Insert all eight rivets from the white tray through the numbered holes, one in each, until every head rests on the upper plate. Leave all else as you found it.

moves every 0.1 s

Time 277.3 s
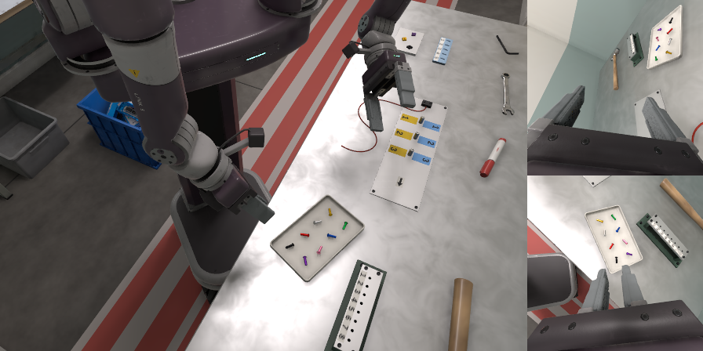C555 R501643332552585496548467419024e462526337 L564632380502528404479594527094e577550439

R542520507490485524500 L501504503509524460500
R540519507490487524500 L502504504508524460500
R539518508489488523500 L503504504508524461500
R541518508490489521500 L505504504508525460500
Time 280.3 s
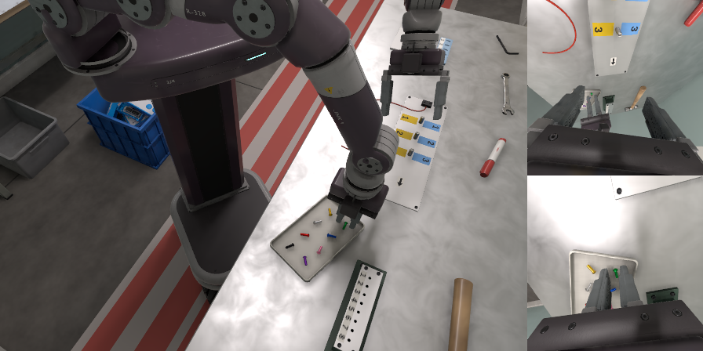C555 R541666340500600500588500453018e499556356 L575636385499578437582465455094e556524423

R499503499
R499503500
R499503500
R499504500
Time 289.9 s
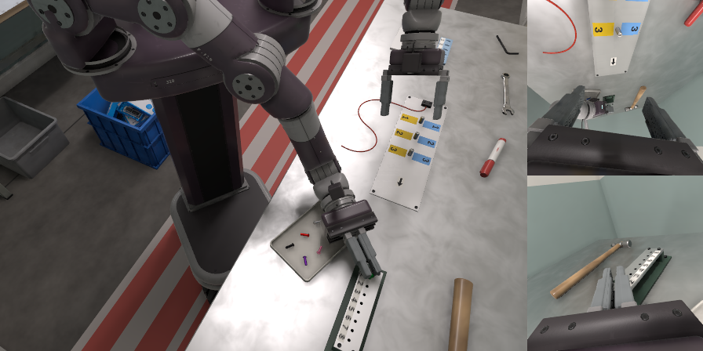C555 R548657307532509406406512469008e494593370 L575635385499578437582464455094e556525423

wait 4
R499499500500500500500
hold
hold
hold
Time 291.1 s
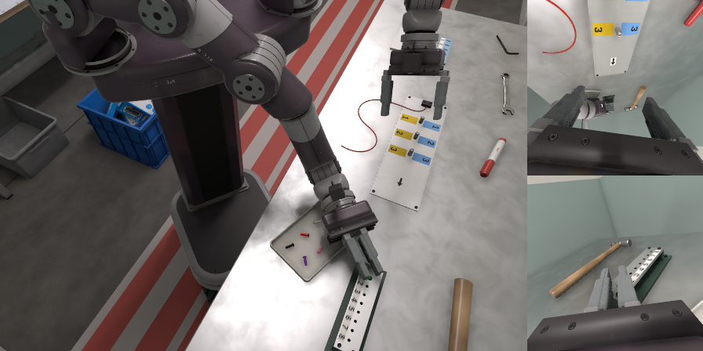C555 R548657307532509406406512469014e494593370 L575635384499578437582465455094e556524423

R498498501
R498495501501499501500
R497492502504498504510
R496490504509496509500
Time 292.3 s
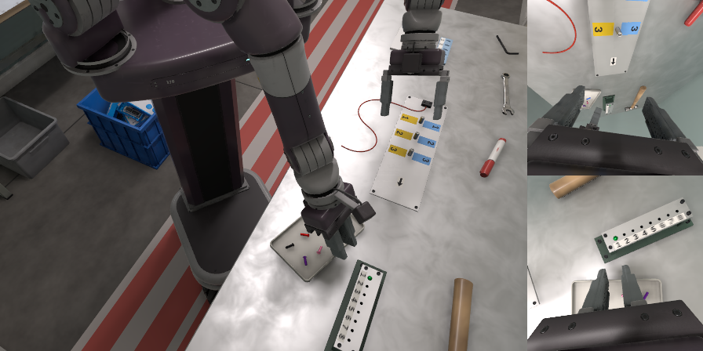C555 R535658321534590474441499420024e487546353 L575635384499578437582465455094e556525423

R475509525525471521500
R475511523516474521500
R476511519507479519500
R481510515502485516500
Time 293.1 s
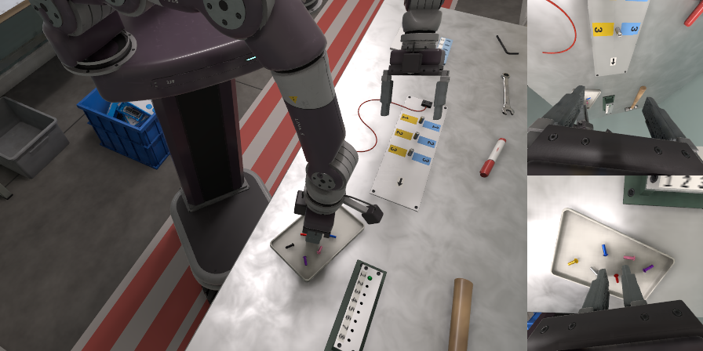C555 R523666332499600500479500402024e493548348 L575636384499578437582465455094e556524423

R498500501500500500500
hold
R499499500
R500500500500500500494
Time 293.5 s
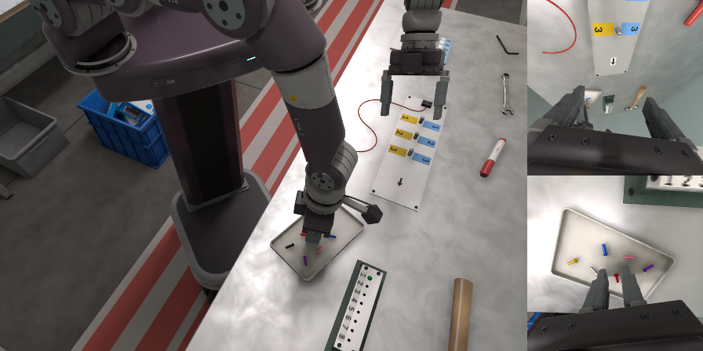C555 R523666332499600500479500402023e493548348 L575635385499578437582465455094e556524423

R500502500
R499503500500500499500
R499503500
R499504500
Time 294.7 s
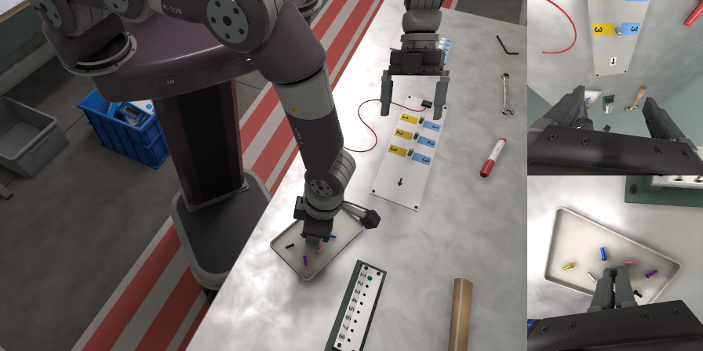C555 R523670332499600500480500402007e494552348 L575635385499578437582465455094e556524423

hold
hold
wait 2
R499492500500501499500
R501485499501502497500
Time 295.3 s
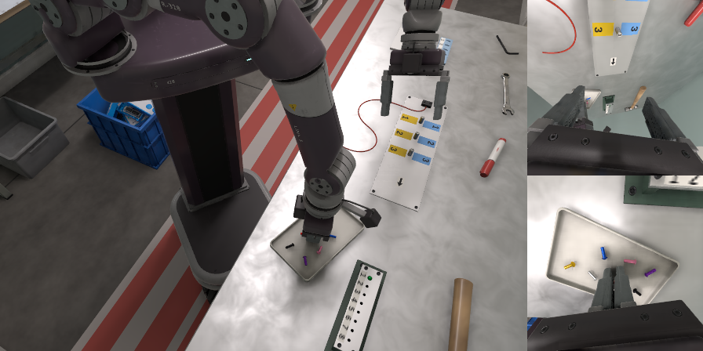C555 R523668332500600500479500402007e493551348 L575636384499578437582465455094e556524423

R504480496502504494500
R508478491501507490500
R513481486499512486500
R517487481496517482500
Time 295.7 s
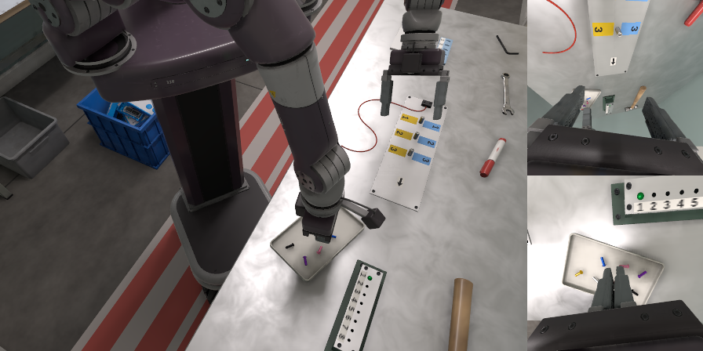C555 R528660327518598499465505406007e489544346 L575635384499578437582465455094e556524423

R519488476486522481500
R520486472477525482500
R519486474472525482500
R516487477469522481500
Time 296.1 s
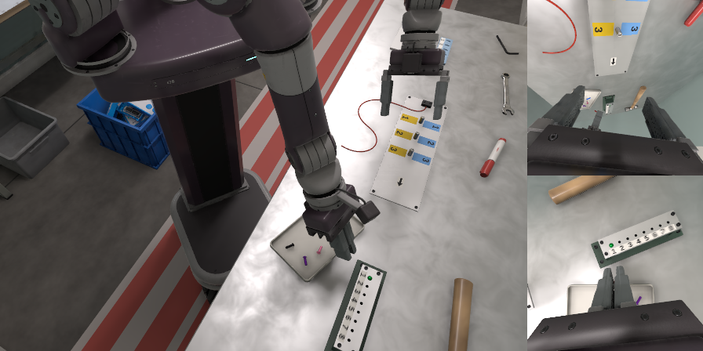C555 R537655316536583458434491425007e490543351 L575635385499578437582465455094e556525423

R514488479467520479500
R514489480467518477500
R513494481469515476500
R511499484472512476500
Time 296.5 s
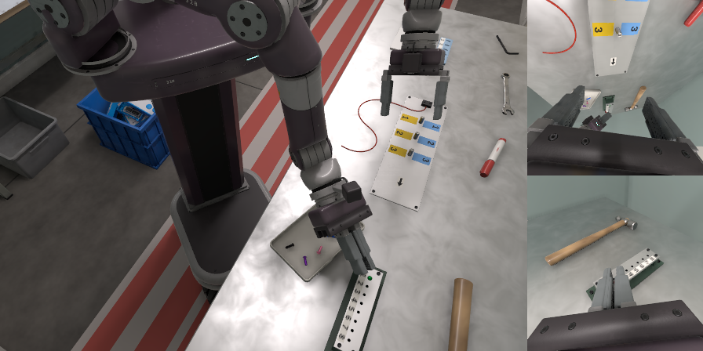C555 R543651306541542419414487450007e496560360 L575635385499578437582465455094e556524423

R508503489477509480500
R506505493483506484500
R503505497490503489500
R501504499495500494500
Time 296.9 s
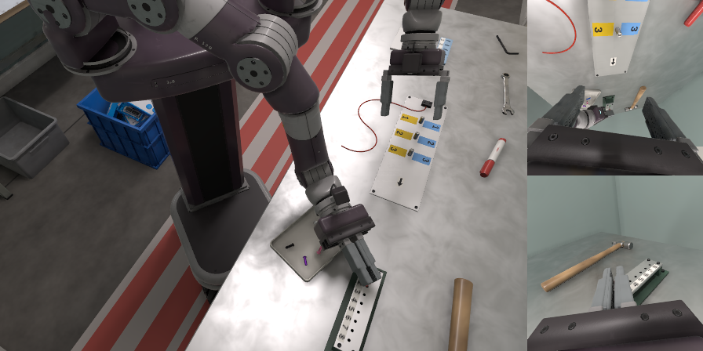C555 R546654303539515409408496460007e497581363 L575635385499578437582465455094e556524423

hold
R500500501
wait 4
R499499500
hold
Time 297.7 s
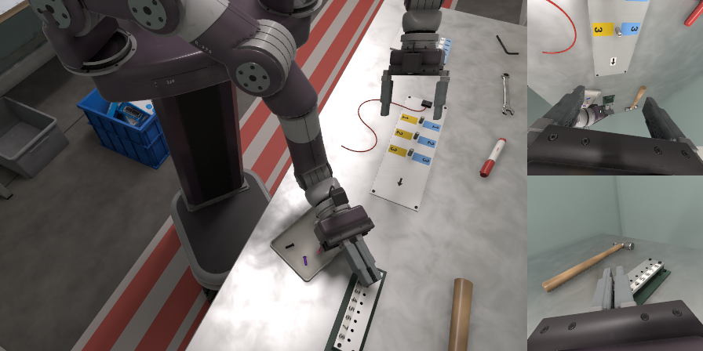C555 R546654303540514409409496459007e497583363 L575635385499578437582465455094e556524423

hold
R499501500502502497500
R499502500503504494500
R499501500503503495500
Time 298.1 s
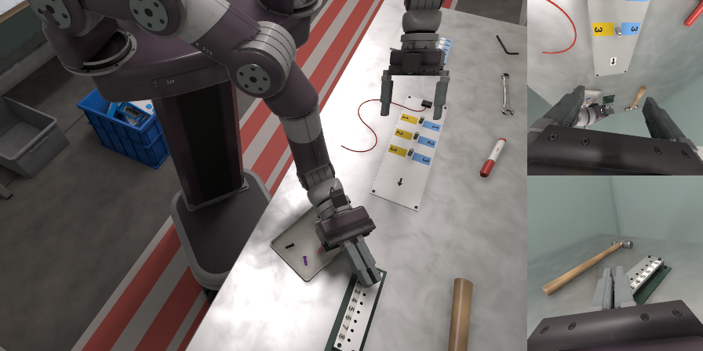C555 R546655303537514408407502462007e497584364 L575636384499578437582465455094e556524423

R498501500502502497500
R499501500
R499501501
hold
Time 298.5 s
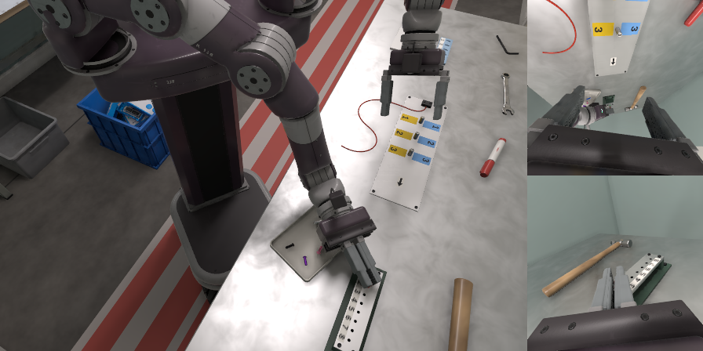C555 R546655302537515408407504464007e497585364 L575635384499578437582465455094e556524423

R497500501
R497500500
R498500499
R499501500
hold
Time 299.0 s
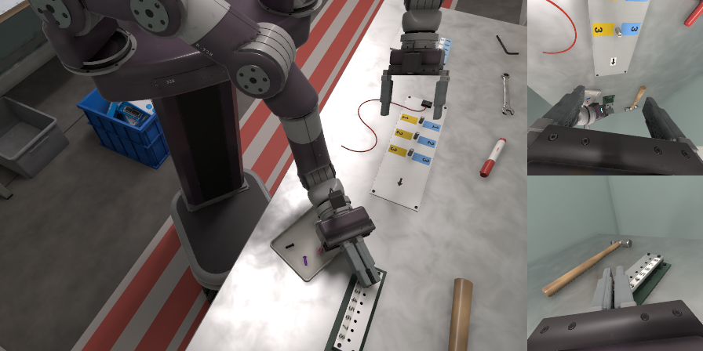C555 R546655303537515408407504464007e497585364 L575635385499578437582464455094e556524423

hold
hold
hold
R499501500502500500500
R499500500502500499500
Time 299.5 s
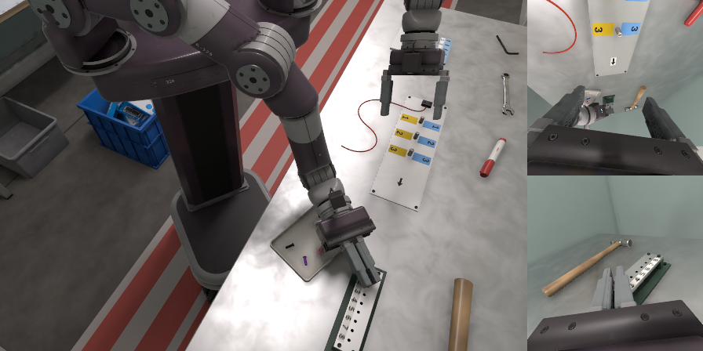C555 R546655302537515408407505464007e497585364 L575635385499578437582464455094e556525423

hold
R498500501
hold
R497500500
R498501500
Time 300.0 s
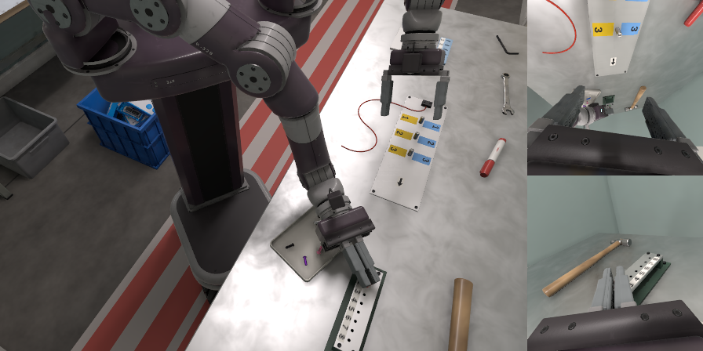C555 R546656303537516408407506464007e497584364 L575636385499578437582465455094e556524423

R499500500
hold
R499499500
hold
hold
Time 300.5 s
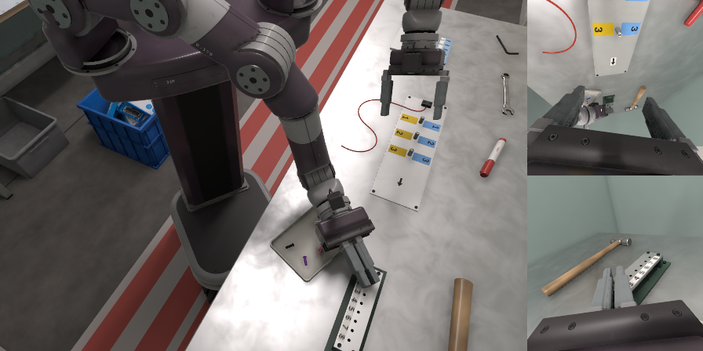C555 R546656303537516408407506464007e497585364 L575635385499578437582465455094e556524423

hold
R499500501500500500507
R499501501499500501500
R499501501
R499501501
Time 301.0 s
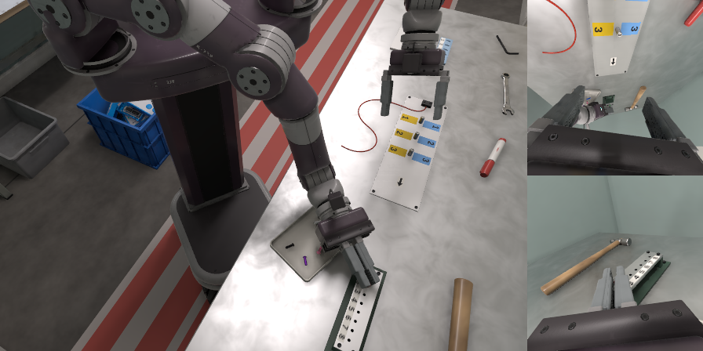C555 R546657303536515408407504464008e497586364 L575636384499578437582465455094e556524423

R499502500
R499503500
R499503500
hold
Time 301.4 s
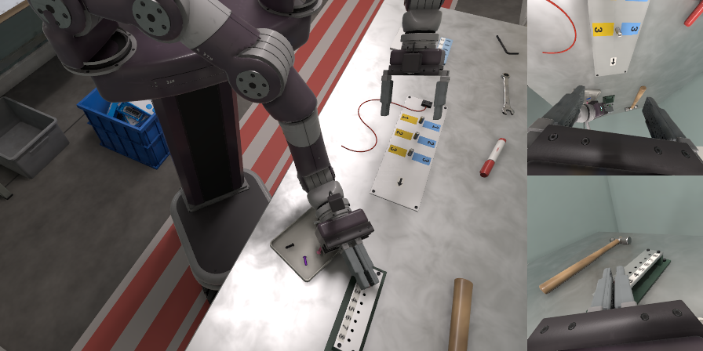C555 R546658303536515408407504464008e497588364 L575635385499578437582465455094e556524423

hold
hold
R499499501500500500510
R498499501500500500506
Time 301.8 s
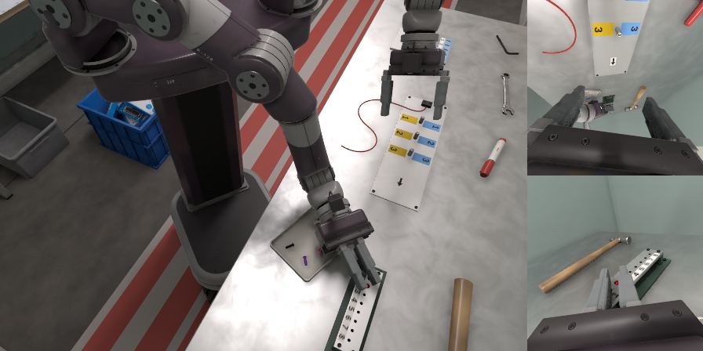C555 R546658303536515408407504464018e497588364 L575636384499578437582465455094e556524423

hold
R499498500
hold
R499495500500499501500
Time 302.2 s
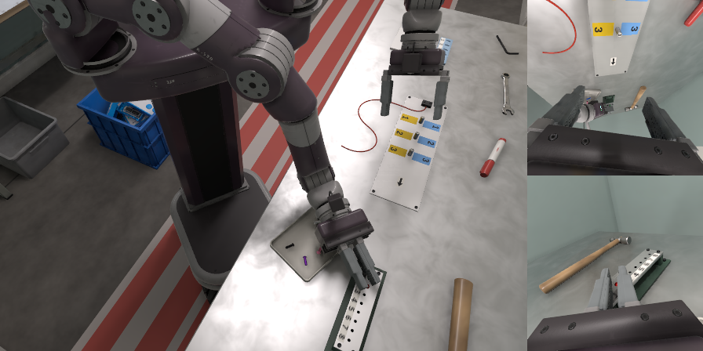C555 R546658303537516408407504464014e497587364 L575636385499578437582465455094e556524423

R498492501501499502510
R498488502504497507500
R497486504507494513500
R494488507512490520500
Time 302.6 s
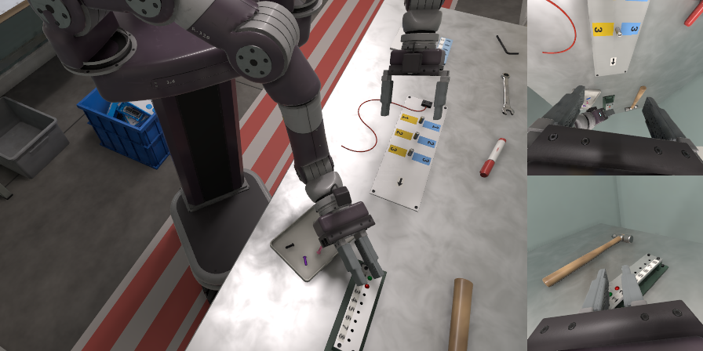C555 R545653304540529413410494457024e497576363 L575636384499578437582465455094e556524423

R491492510516487526500
R488495512519483530500
R485498514521479531500
R482502516522476530500
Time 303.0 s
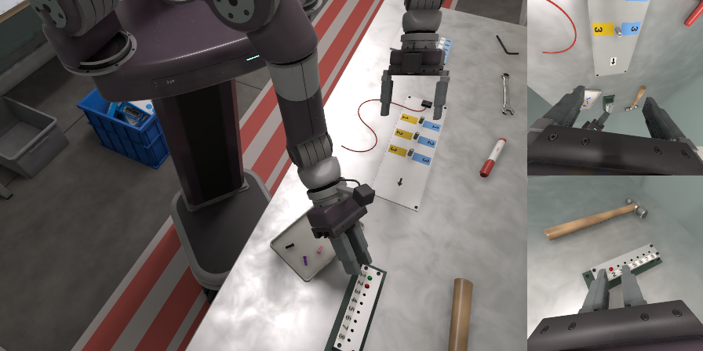C555 R540652310539568438433474430024e494552357 L575635385499578437582465455094e556525423

R480505517523473528500
R477508519524470524500
R475510521523468520500
R470511523520465520500
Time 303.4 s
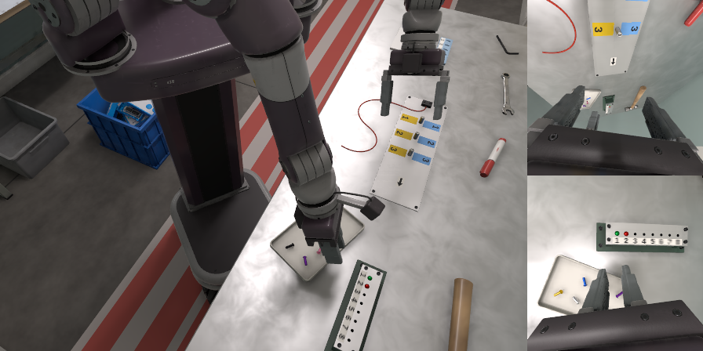C555 R530656318529594481480486403024e487541347 L575635384499578437582465455094e556525423

R468512523515464519500
R469513521509467518500
R474513517504473516500
R480512513502480513500
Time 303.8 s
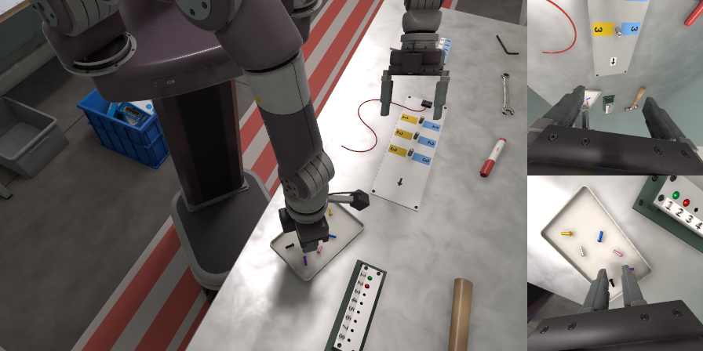C555 R518662327507600500527498404024e487543343 L575636385499578437582465455094e556524423

R485510509500486510500
R490508506500491506500
R495505504500495503500
R497502502
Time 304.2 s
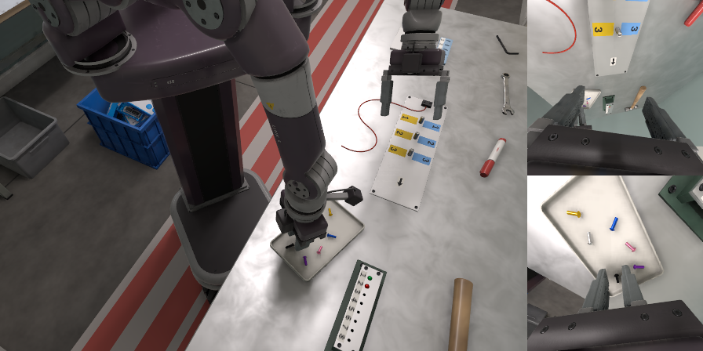C555 R515665329499600501538501408024e489546344 L575636384499578437582465455094e556524423

hold
hold
R499500500500500500494
R499502500
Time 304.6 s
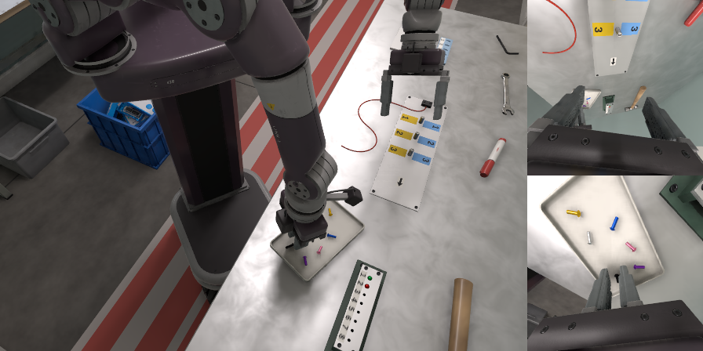C555 R515666329499600501539501408018e489546344 L575635385499578437582465455094e556524423

R499504500
R499505500499500500500
R499504500
R499504501
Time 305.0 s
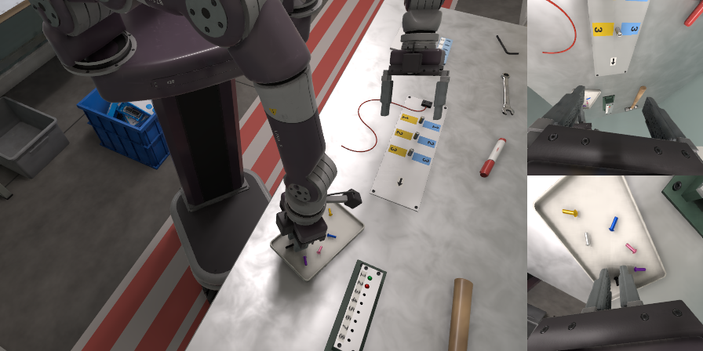C555 R515668328499600500538501408018e489548344 L575636384499578437582465455094e556524423

R498504501
R498504500
R499503500
hold
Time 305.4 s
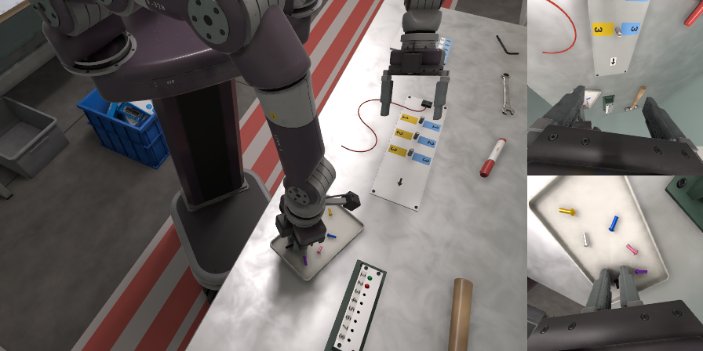C555 R515670328499600500539501408018e490550344 L575636384499578437582465455094e556524423

R499500501
R499500501500500500482
hold
R499499500
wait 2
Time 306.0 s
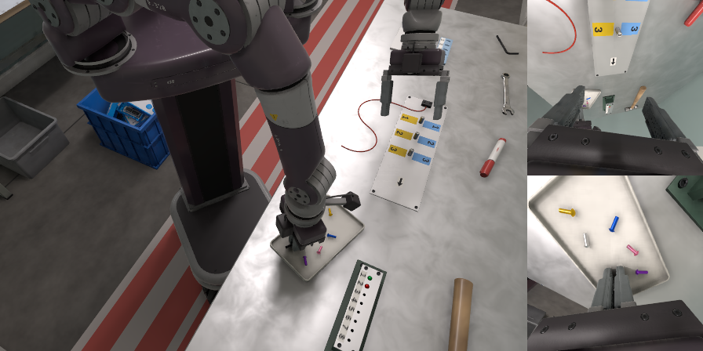C555 R515670329499600500539501408007e490550344 L575636384499578437582465455094e556524423

hold
R499492500500501499500
R501484498500503497500
R506479495501508494500
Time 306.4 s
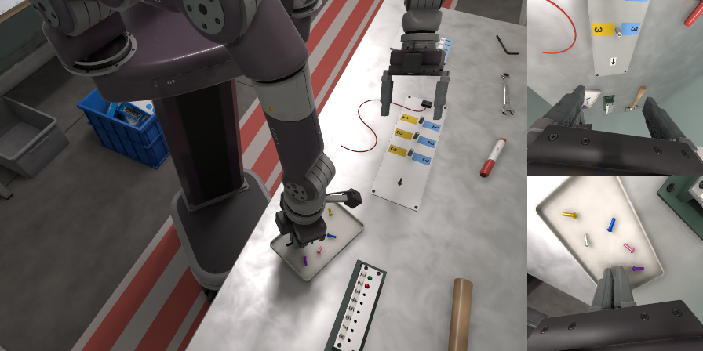C555 R515666328502600500535499406007e489547344 L575636385499578437582465455094e556524423

R512478490501515490500
R519481485499523485500
R525485479496530481500
R528487475488534480500
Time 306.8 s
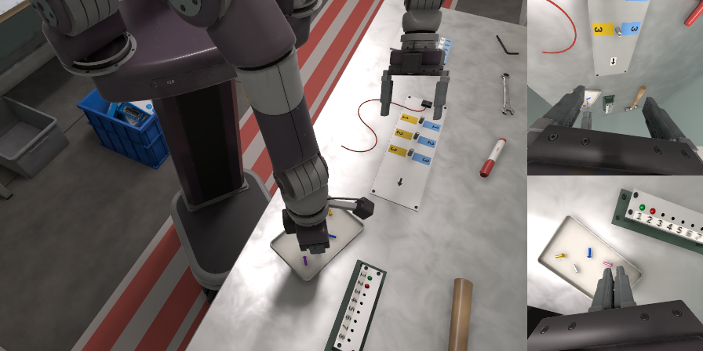C555 R525658320524597491497492400007e485542343 L575636384499578437582465455094e556525423

R528487473481538480500
R523487475477536478500
R520487477474532476500
R519488478473530472500
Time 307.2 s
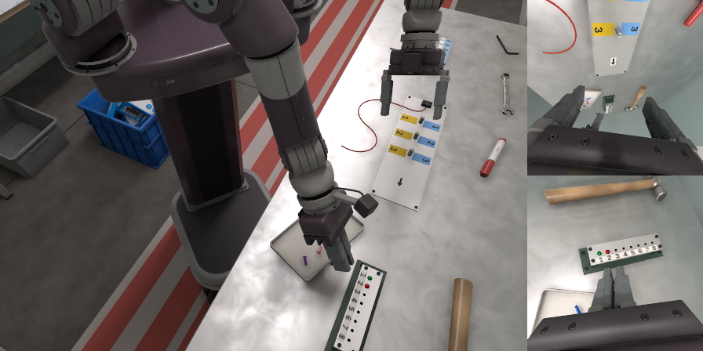C555 R535653309537575445443472423007e486547353 L575635385499578437582465455094e556524423

R517490480474528468500
R516494482475523466500
R513498484477519466500
R509502489482514470500
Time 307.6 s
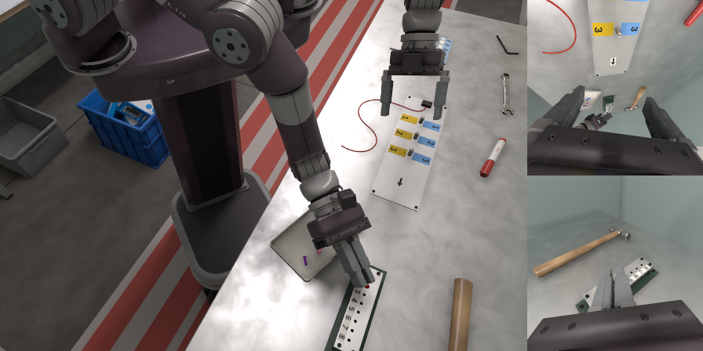C555 R542652301539532413411488456007e491569361 L575636384499578437582465455094e556524423

R506505493486510477500
R503505497491505485500e493542507
R500504500495502492500e493526505 Le501501500
R499502501498500496500
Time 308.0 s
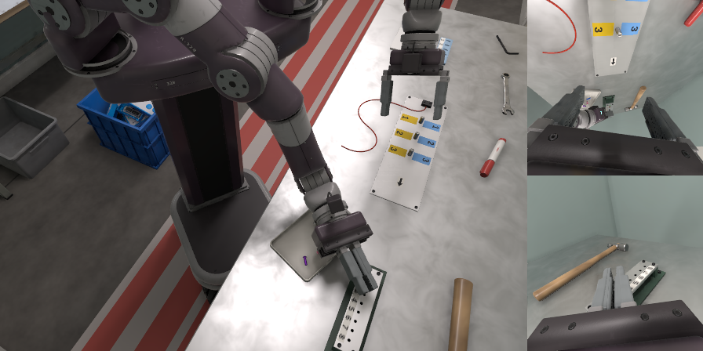C555 R544654299536514408407500463007e490586363 L575635385499578437582465455094e556524423

hold
R500500500500500500500
R500499500
hold
hold
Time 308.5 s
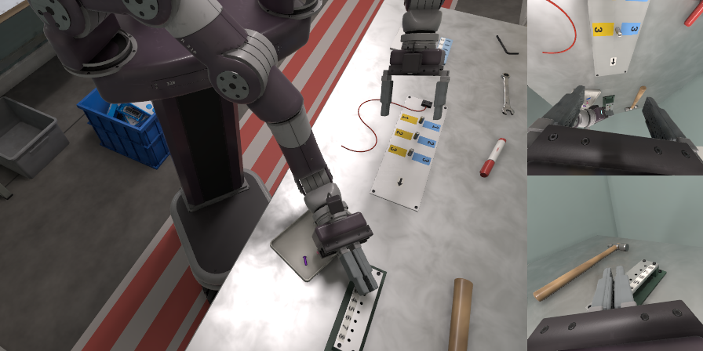C555 R544654299536514408407501463007e490587363 L575636384499578437582465455094e556524423

R499500500500500501500
R500502500
R501503500501500501500
R500502501
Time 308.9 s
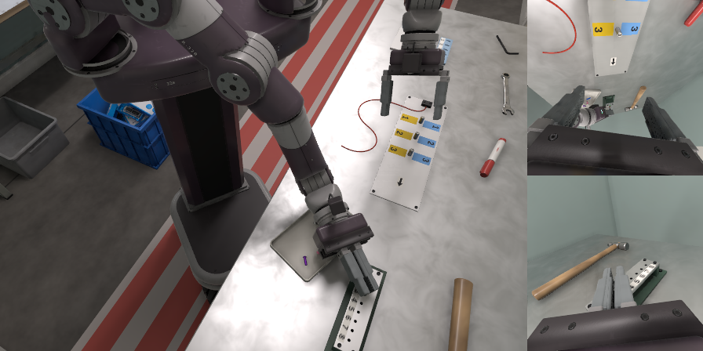C555 R545655299536515408407500463007e490588363 L575636384499578437582465455094e556524423

hold
R497500501
hold
R498500499
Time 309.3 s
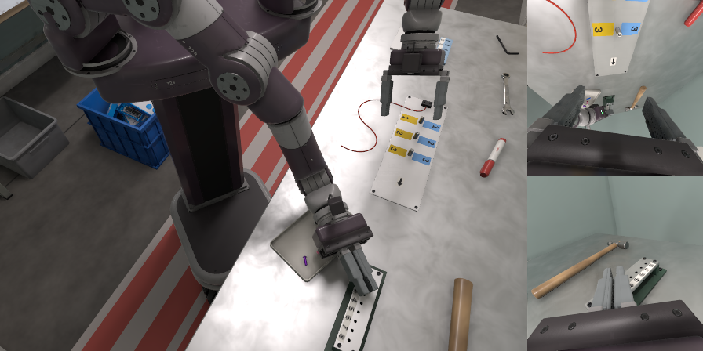C555 R544656299536515408407499463007e490588363 L575635385499578437582465455094e556524423

R500500499
R500500501
hold
R499500501
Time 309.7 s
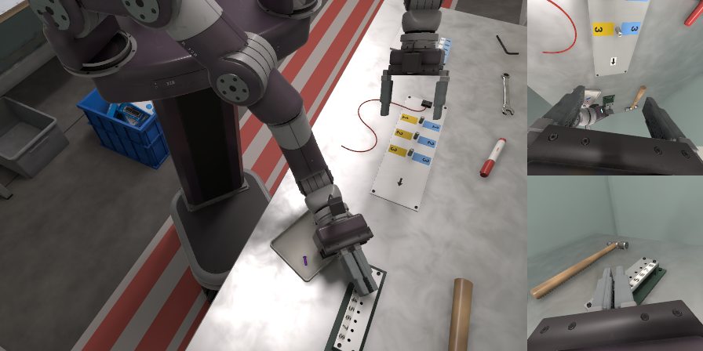C555 R544656299536515408407499464007e490588363 L575635384499578437582465455094e556524423

hold
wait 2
R500499500
R500499501
R499499501501500499500
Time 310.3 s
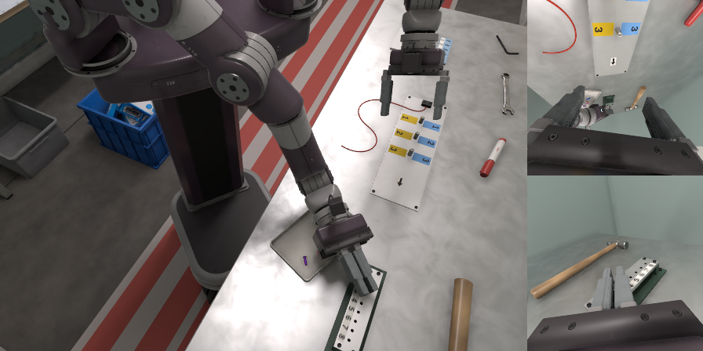C555 R544656299536515408407499464007e490588363 L575635385499578437582465455094e556525423

hold
R498500501
R499500500
hold
hold
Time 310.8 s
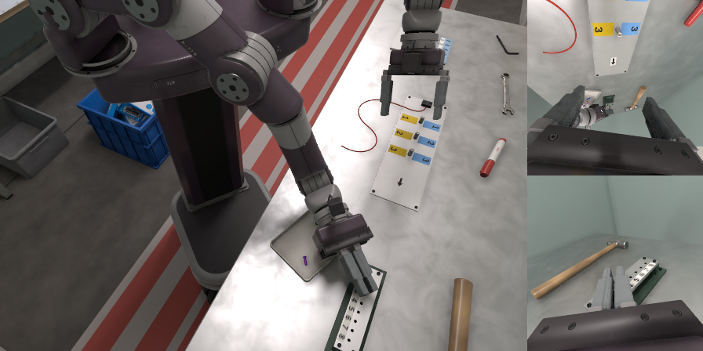C555 R544656299536516408407500464007e490588363 L575635385499578437582464455094e556524423

R499501501
hold
hold
hold
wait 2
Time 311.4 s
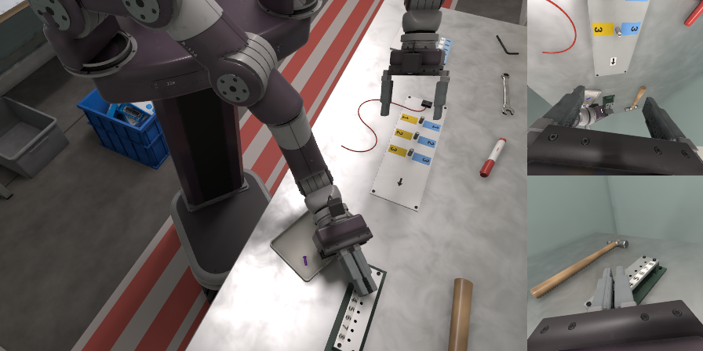C555 R544656299536516408407500464007e490588363 L575635384499578437582465455094e556524423

R499499501500500500507
R500500501500500501500
R500501500
R499501500
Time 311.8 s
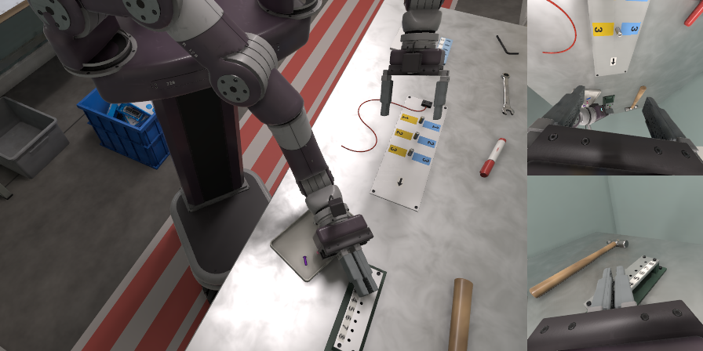C555 R544657299536516408407499464008e490589364 L575635385499578437582465455094e556524423

R499502500
R499504500
hold
R499504501501499501507
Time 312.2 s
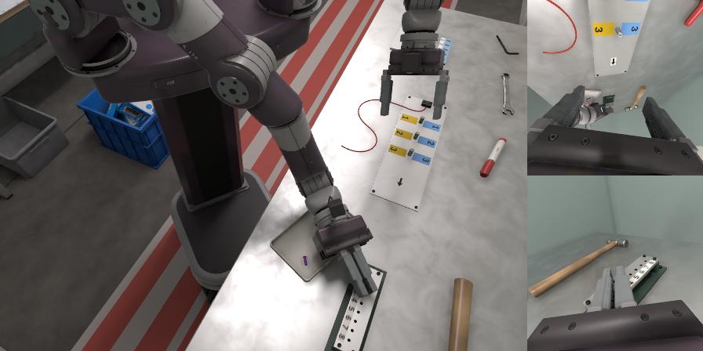C555 R544657299536516408407499464008e490590364 L575635385499578437582464455094e556525423

hold
hold
R499501500500500500500
hold
